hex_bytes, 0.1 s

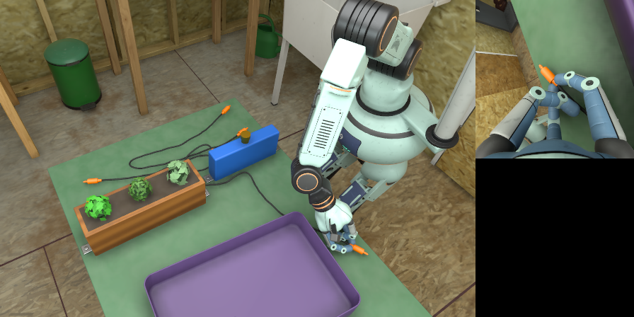R 340 907 475, 57 74 -34, -63 67 39, 16, tips 0 28 103, 10 2 142, -9 3 143. Base. Camera 1723, 3 77 64, 100 -4 0

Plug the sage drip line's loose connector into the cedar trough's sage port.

800800800800800800FEB800800800800800800800800800800800800
